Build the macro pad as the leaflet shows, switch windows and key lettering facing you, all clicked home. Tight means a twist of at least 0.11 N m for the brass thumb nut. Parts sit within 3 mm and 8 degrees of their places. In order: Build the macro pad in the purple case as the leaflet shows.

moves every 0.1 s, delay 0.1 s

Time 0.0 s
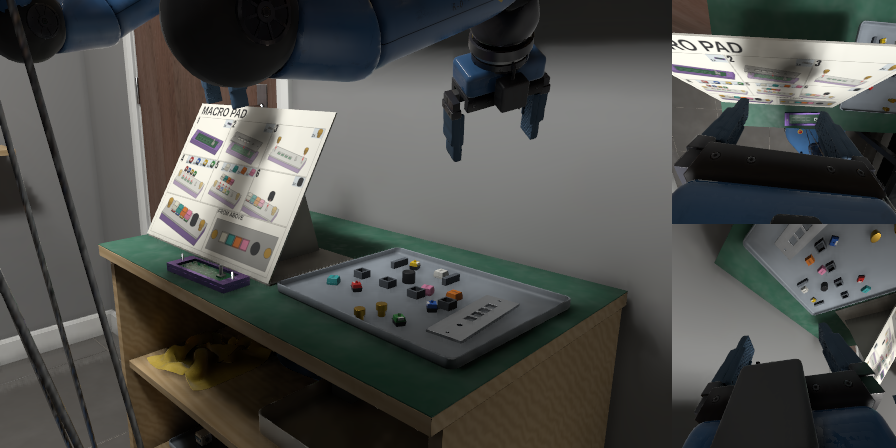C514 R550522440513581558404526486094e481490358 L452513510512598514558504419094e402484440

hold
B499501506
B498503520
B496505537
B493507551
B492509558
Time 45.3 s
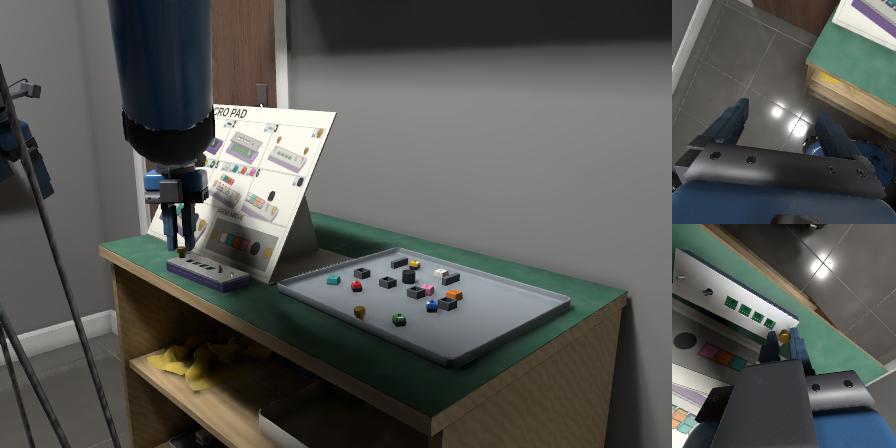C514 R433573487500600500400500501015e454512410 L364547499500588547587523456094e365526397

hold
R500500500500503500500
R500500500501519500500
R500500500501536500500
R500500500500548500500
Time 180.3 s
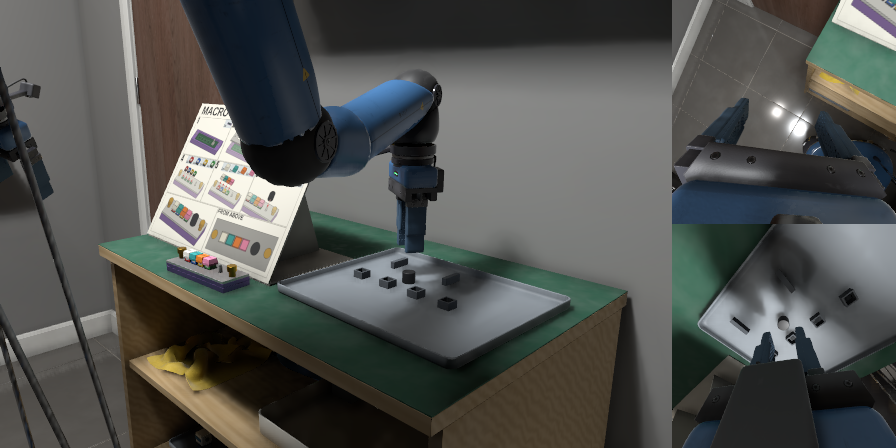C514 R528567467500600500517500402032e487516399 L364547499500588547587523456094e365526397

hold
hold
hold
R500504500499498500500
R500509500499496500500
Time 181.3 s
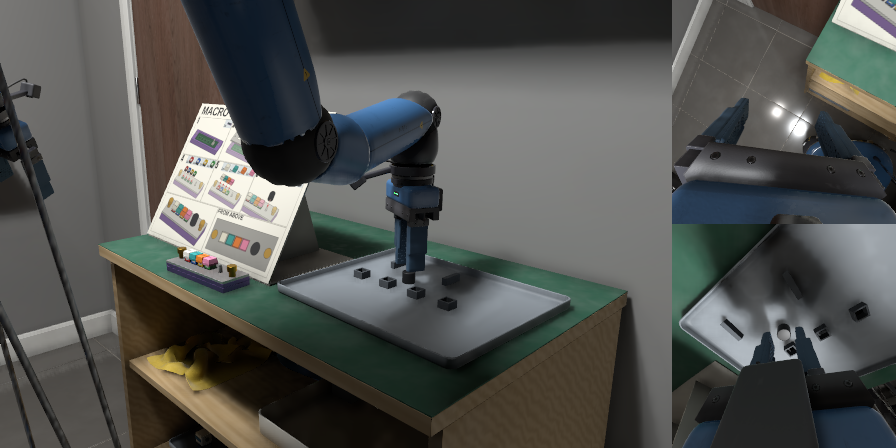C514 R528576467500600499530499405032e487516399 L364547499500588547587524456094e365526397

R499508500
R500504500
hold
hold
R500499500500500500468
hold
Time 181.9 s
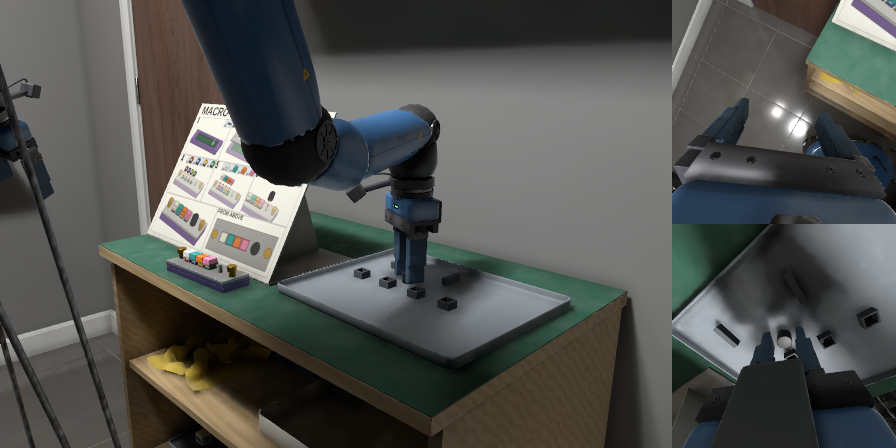C514 R528579467500600499530499405032e487516399 L364547499500588547587524456094e365526397

hold
hold
hold
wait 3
R500494499
R500486499501499499500
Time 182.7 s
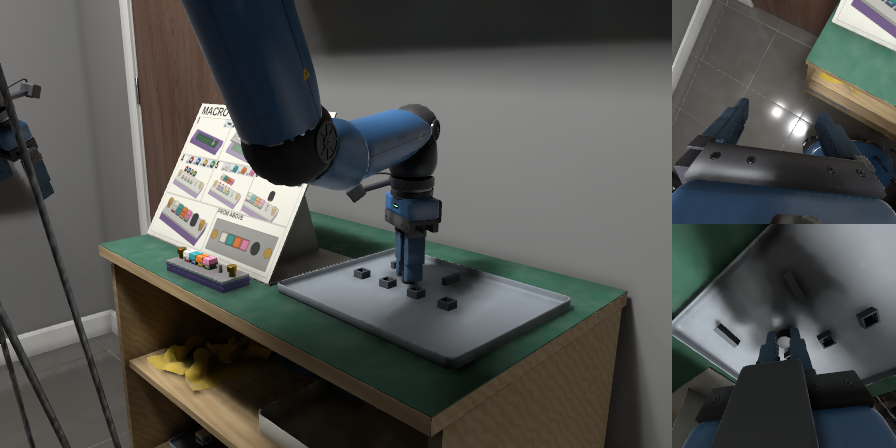C514 R528579467500600499530499405019e487516399 L364547499500588547587524456094e365526397

R500473499504498498500
R499463499507496496500
R496462493511490492500
R492468487515483488500
R485480481516476484500
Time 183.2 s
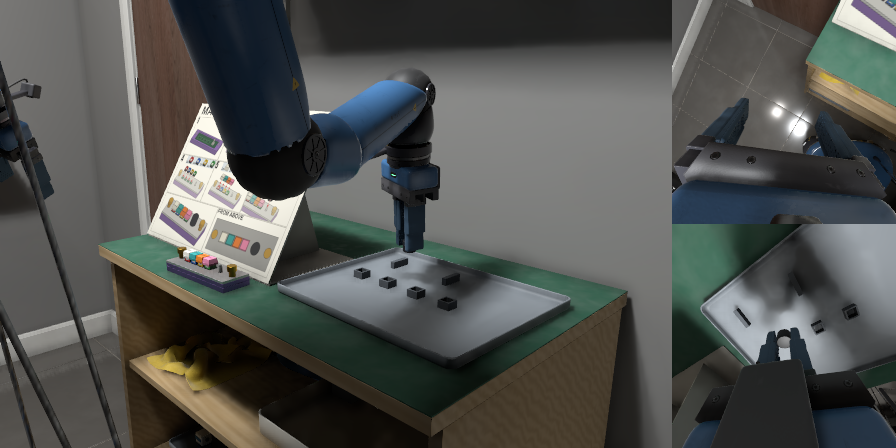C514 R527562465509599514542509410019e480522387 L364548499500588547587523456094e365526397

R476491477515471481500
R462497478511466482500
R450499481505461483500
R443500486499459485500
R441501490495459488500
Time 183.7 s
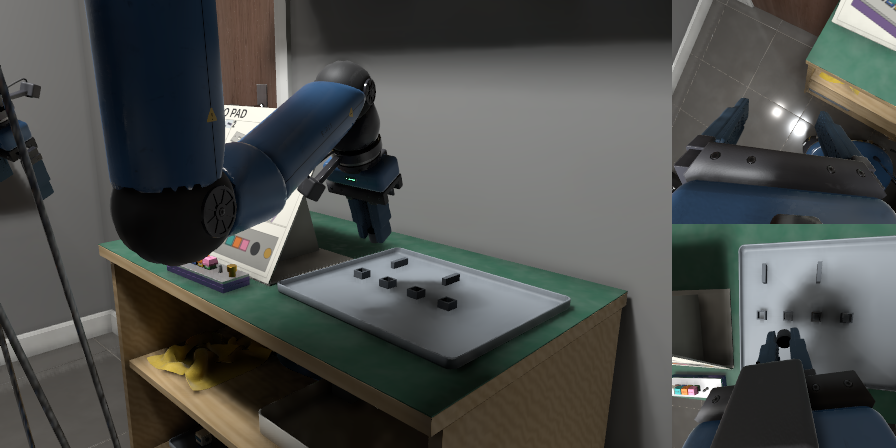C514 R508558454520588542589502454019e463525357 L364547499500588547587524456094e365526397

R441501497495460489500
R441501504495460490500
R445502513490460492500
R450502521484461493500
R453505527477462495500
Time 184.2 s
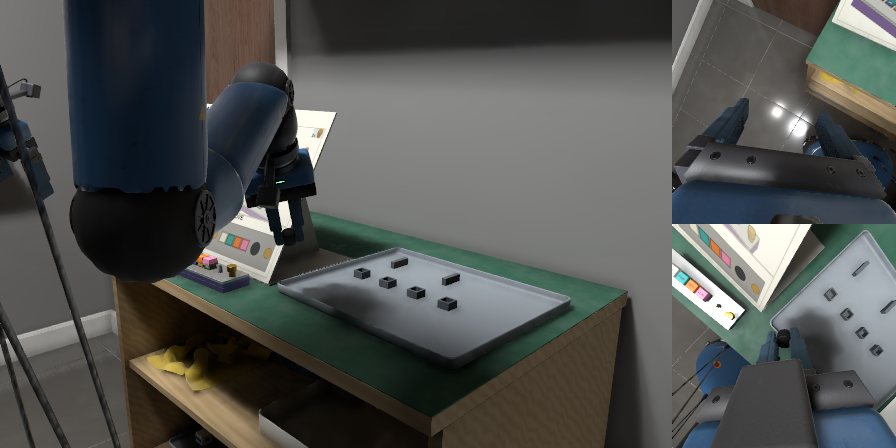C514 R476558457505592539594482529019e466526360 L364547499500588547587524457094e365526397

R457507529472464496500
R461511524476474497500
R465514516483486499500
R475513507490494500500
R486509502
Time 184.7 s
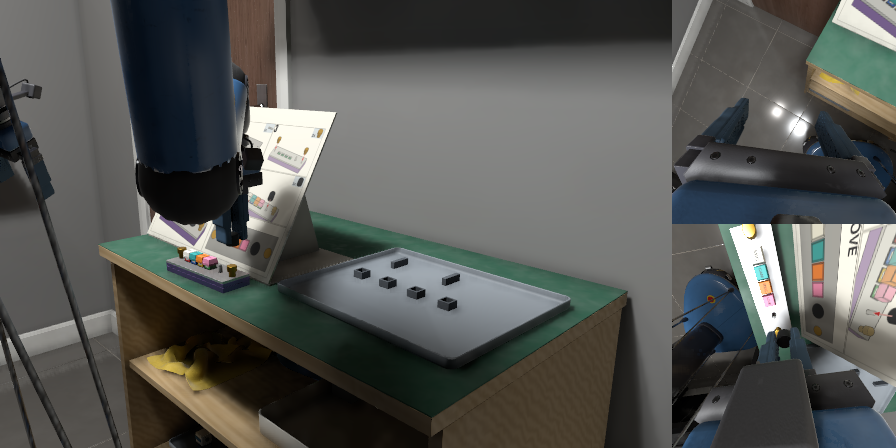C514 R455565469500600501569499573019e463522391 L364548499500588547587523456094e365526397

R495505500
R499502500
R500500500
hold
hold
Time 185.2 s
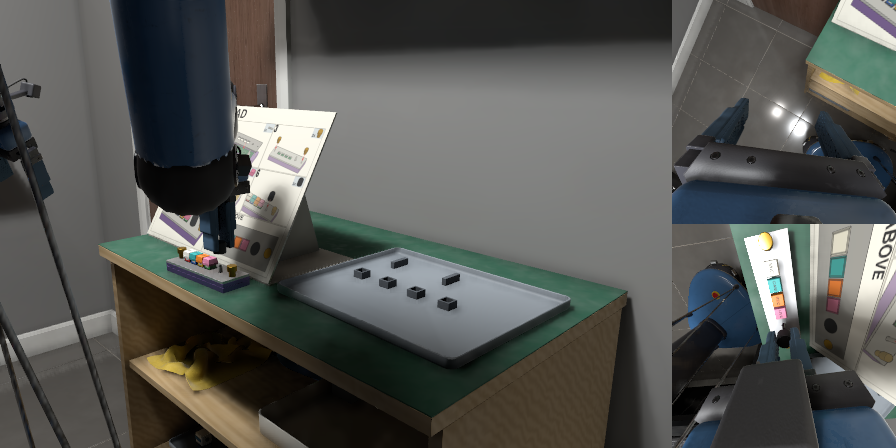C514 R453567469500600500568500573019e463522391 L364547499500588547587524456094e365526397

hold
hold
R500503500
R500507500
R500511500
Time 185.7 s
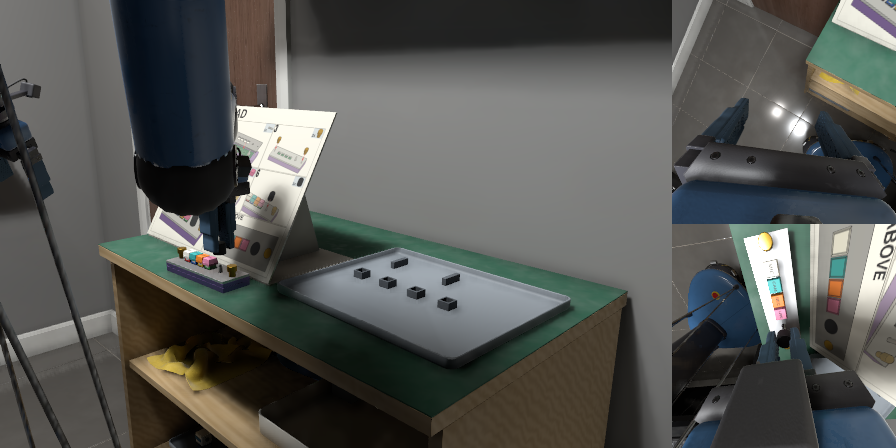C514 R453568469500600500568500573019e463522390 L364547499500588547587524456094e365526397

R500513500
R500511500
R500508499
R500506500
R500506500
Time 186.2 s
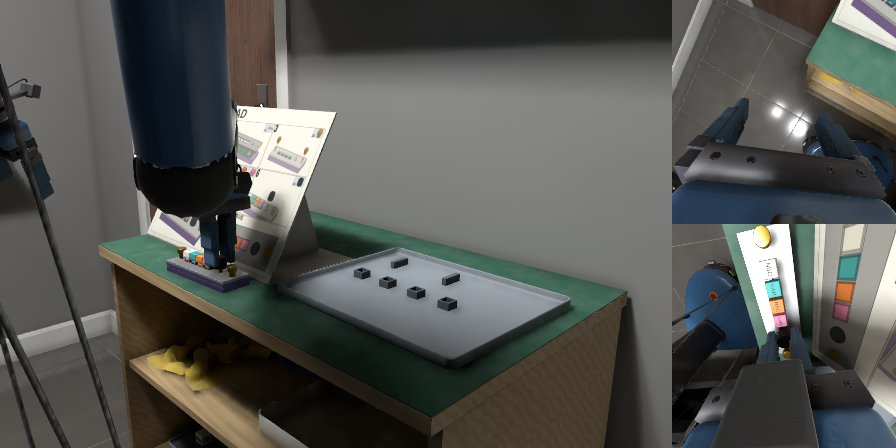C514 R453574469500600500568500573019e463522390 L364547499500588547587524456094e365526397

R500507500
R500507500
R500510500
R500512500
hold
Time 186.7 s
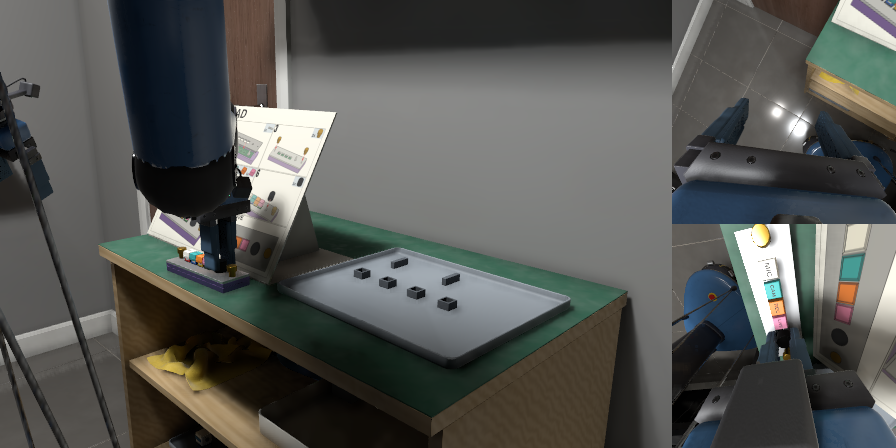C514 R453575469500600501568500573020e463522390 L364547498500588547587524457094e365525397

hold
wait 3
R500507500
R500504500
R500502500
R500500500500500500510
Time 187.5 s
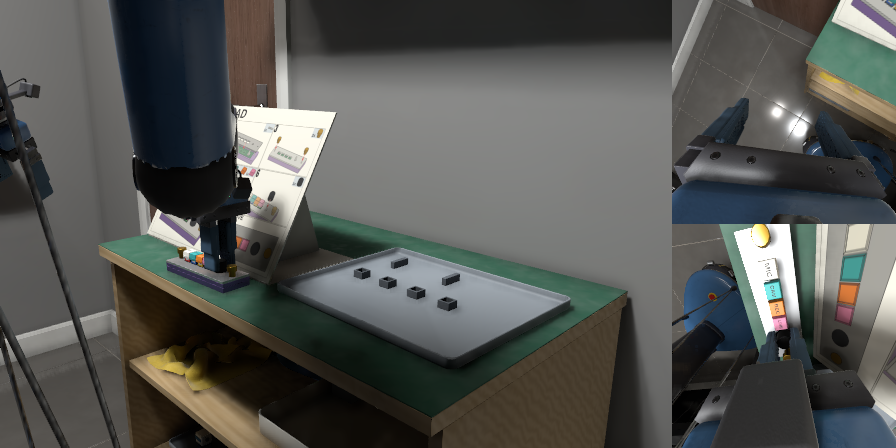C514 R453575469500600500568500573019e463522390 L364547499500588547587524457094e365526397

hold
hold
hold
hold
hold
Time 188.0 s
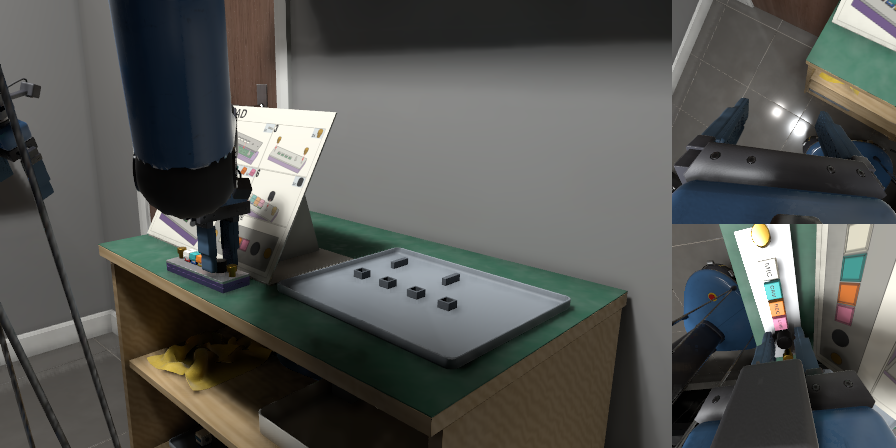C514 R453575469500600500568500573029e463522389 L364547499500588547587524456094e365526397

hold
hold
R500493500
R500486500
R499477500504500501500
R498471499510499502500
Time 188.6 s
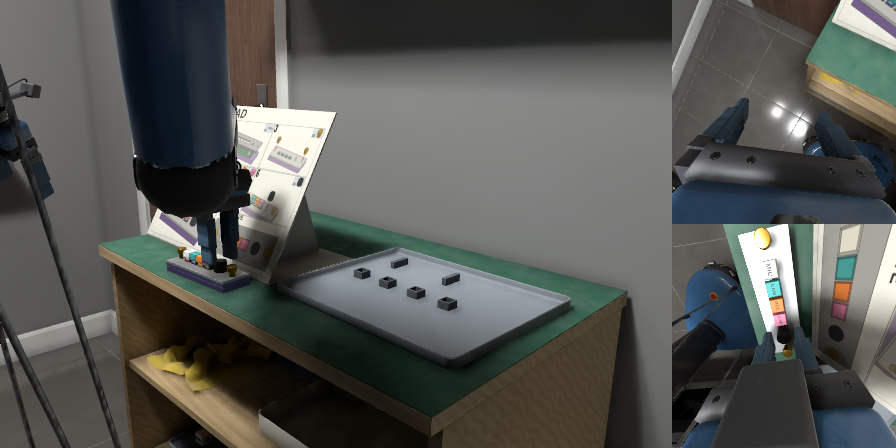C514 R453569469499600503568498573029e463522389 L364547499500588547587523456094e365526397

R496470496516498502500
R495471493521498503540
R493471489524497504540
R492472486524497504540
R493479487517498503540
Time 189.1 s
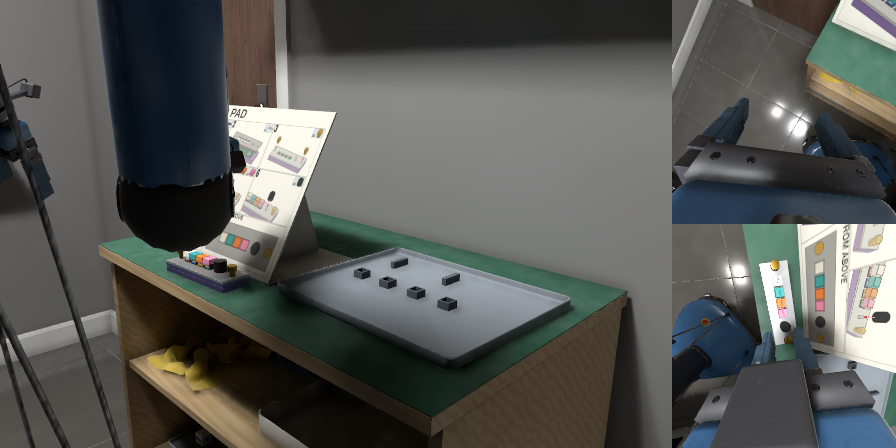C514 R450553464493591540566474571029e466526367 L364547499500588547587523456094e365526397

R495487490508499501540
R497494496503500500540
R499499499500500500536
hold
hold
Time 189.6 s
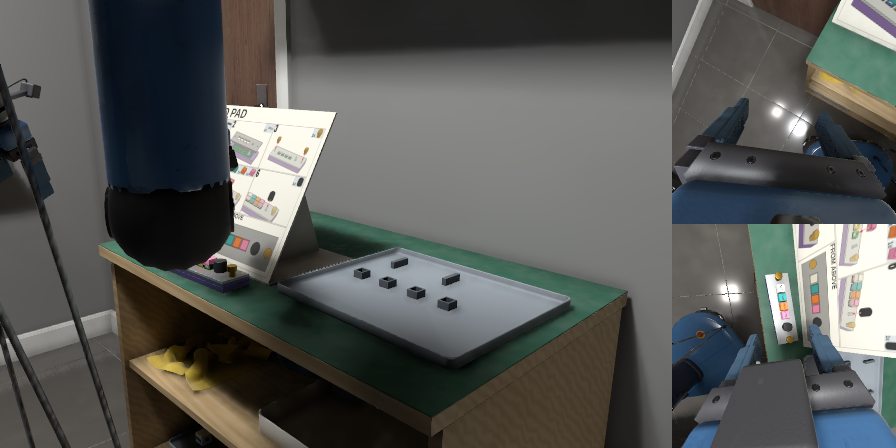C514 R448549462492588546565470569080e467526361 L364548499500588547587523456094e365526397

hold
hold
hold
hold
hold
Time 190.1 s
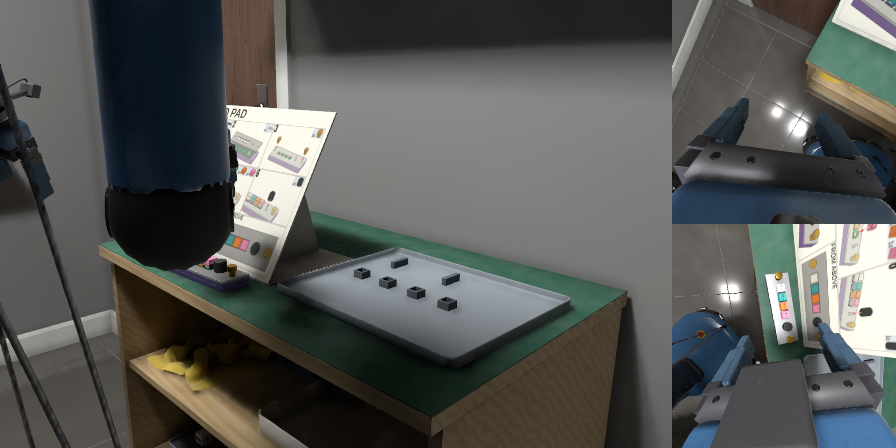C514 R448549462492588546565470569094e467526361 L364547499500588547587523456094e365526397

hold
hold
hold
hold
hold
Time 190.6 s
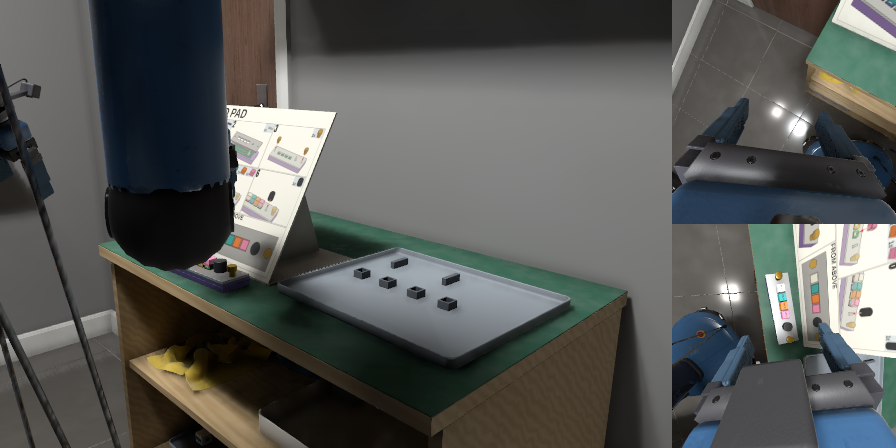C514 R448549462492588546565470569094e467526361 L364547499500588547587524456094e365526397

done
